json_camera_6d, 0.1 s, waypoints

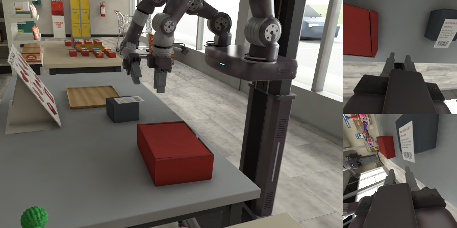R -149 -158 1353, 28 74 -61, -26 67 70, 30. L -43 -96 1101, -9 88 46, -30 -47 83, 30. Base. Camera 472, 4 -94 -34
{"right": {"position": [-0.149, -0.158, 1.353], "rotation": [-0.926, 0.040, -0.376, -0.255, 0.669, 0.698], "gripper": 0.030}, "left": {"position": [-0.043, -0.096, 1.101], "rotation": [-0.950, 0.065, -0.304, -0.298, -0.467, 0.832], "gripper": 0.030}, "base": [0.000, 0.000, 0.000]}

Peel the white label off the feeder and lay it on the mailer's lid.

{"right": {"position": [-0.149, -0.158, 1.353], "rotation": [-0.927, 0.030, -0.374, -0.260, 0.668, 0.697], "gripper": 0.030}, "left": {"position": [-0.043, -0.095, 1.101], "rotation": [-0.950, 0.065, -0.304, -0.298, -0.467, 0.832], "gripper": 0.030}, "base": [0.000, -0.001, 0.000]}
